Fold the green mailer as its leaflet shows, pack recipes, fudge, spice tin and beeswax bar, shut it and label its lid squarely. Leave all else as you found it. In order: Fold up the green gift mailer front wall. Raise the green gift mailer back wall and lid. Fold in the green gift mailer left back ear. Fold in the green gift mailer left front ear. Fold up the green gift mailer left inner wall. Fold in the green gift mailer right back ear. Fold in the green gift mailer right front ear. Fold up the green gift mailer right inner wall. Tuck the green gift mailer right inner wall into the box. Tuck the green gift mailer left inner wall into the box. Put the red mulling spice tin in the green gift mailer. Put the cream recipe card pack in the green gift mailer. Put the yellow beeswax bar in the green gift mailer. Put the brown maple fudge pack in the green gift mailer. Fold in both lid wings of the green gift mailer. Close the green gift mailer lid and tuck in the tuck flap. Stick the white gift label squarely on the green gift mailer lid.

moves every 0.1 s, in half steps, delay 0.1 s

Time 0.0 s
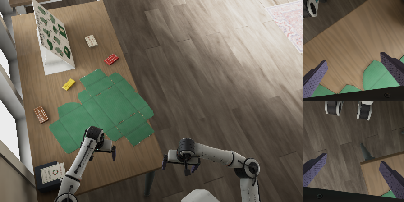C558 R554836365500600500400500508128e623796354 L458850383500600500400500508128e437789311

hold
R500496500 L500496500
R500486500e500486500 L500486500e500486500
R500472500e500470500 L500472500e500470500
R500458500e500460500 L500458500e500460500
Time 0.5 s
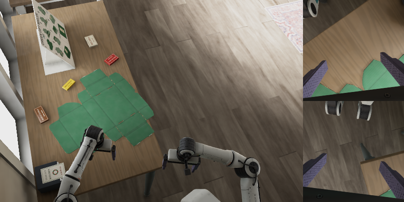C558 R554834365500600500400500508128e623795354 L458848383500600500400500508128e437788311

R500450500e498454498 L500450500e502456500
R500454500e498456498 L500454500e502456500
R500460500e500460500 L500460500e500460500
R500458500e500460500 L500458500e500460500
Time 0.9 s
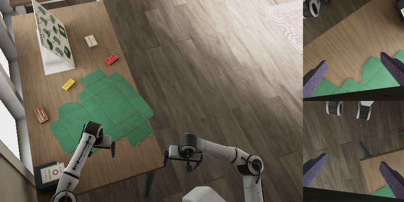C558 R554824365500600500400500508128e623786354 L458838383500600500400500508128e438779311

R500460500e500460500 L500460500e500460500
R500462500e500462500 L500462500e500460500
R500464500e500462500 L500464500e500462500
R500462500e500462500 L500462500e500462500
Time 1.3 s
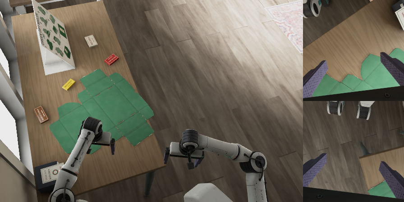C558 R554815365500600500400500508128e623777354 L458829383500600500400500508128e438770311

R500462500e500462500 L500460500e500462500
R500462500e500462500 L500462500e500462500
R500464500e500464500 L500464500e500462500
R500468500e502466502 L500468500e498464500
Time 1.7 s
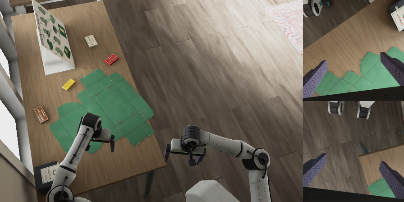C558 R554806365500600500400500508128e623769354 L458821383500600500400500508128e438762311

R500476500e502470504 L500476500e496470500
Le498484500
hold
hold
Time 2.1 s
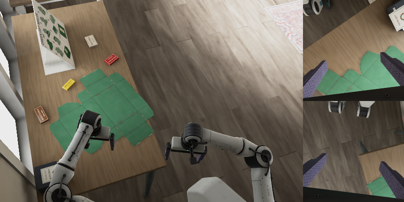C558 R554803365500600500400500508128e623763354 L458817383500600500400500508128e437755311

hold
hold
hold
B502500495
B506500485
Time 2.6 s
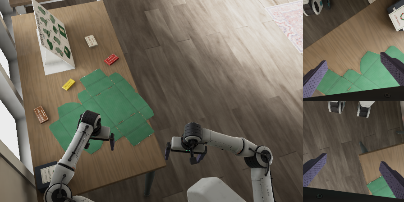C558 R554803365500600500400500508128e623763354 L458817383500600500400500508128e437756311

B510500474
L502500504 B514499464
R502500502 L502500502 B518499455
L504500502 B522499447
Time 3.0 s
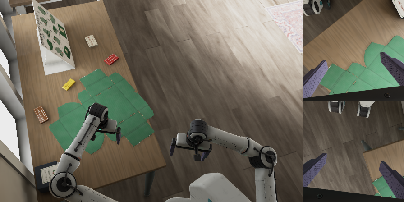C558 R561803369500600500401500515128e629763354 L467817394500600500401500515128e441755324

B524499439
R502500500 B527499433
B529498428
B530498424
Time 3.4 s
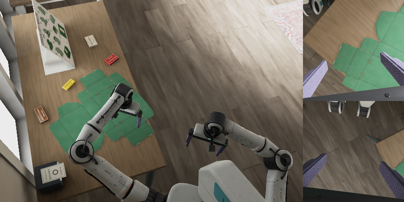C558 R581802379500600500406500533128e645763351 L492817420500600500405500533128e454755356

L502500502 B531497421
B531497420
B531498421
B530498423
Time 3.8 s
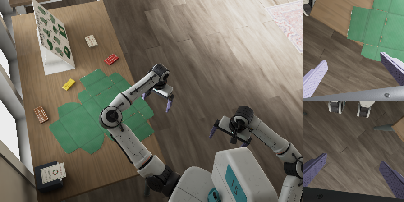C558 R608802385500600500416500554128e664763343 L532817447500600500416500554128e480755393

B529498426
B527498431
L500498498 B525499437
B522499445
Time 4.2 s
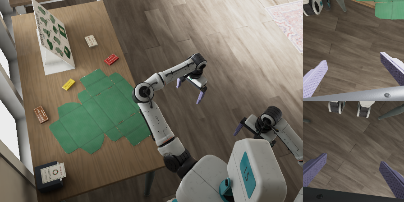C558 R635803385500600500430500572128e680763332 L575817462500600500430500571128e512755421

R498500500 B519499453
L498500500 B515499462
B511500471
L496500500 B507500481
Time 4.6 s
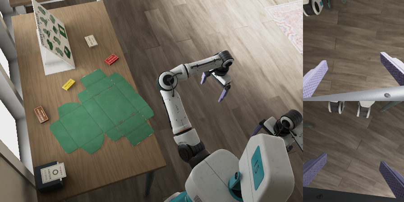C558 R652803382500600500442500581128e689763322 L604817467500600500441500581128e536755436

hold
R498500500
L498498500
hold
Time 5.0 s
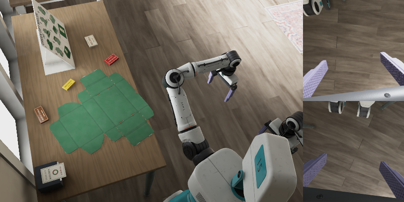C558 R656803381500600500444500583128e690763320 L610817467500600500444500583128e541755439

L500500500
hold
hold
hold
B502500503
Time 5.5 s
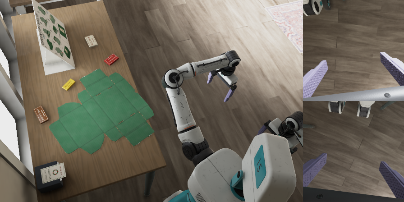C558 R655803381500600500444500583128e690763320 L610817467500600500444500583128e540755439

B507500508
B513500514
B519500520
B524501527
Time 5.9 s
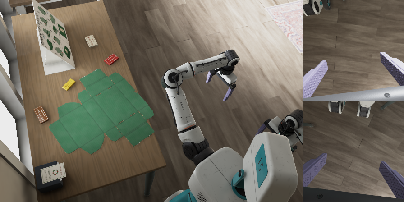C558 R656802384500600500442500582128e692763324 L608816469500600500442500582128e540756439

L498500500 B529501533
B533501538
B538501543
R500500502 B543502548
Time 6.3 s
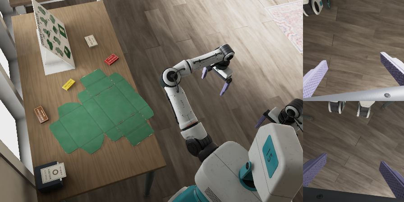C558 R659803397500600500435500576128e701763341 L603816477500600500435500576128e538756441

B548503554
R498502502 B552503559
L498502502 B556503563
B559503566
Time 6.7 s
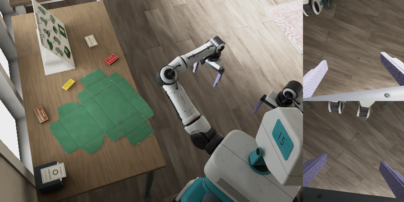C558 R661803420500600500424500564128e711763371 L593816490500600500423500564128e534756444

B562504570
B565505573
B567505576
B569505578
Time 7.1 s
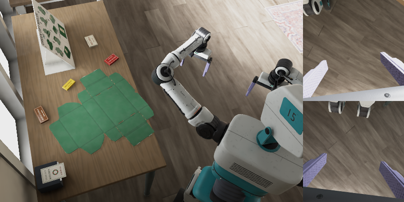C558 R658803450500600500412500547128e717763413 L577816504500600500412500547128e529756446

B571505580
L498500498 B573505582
B573506583
B574506584
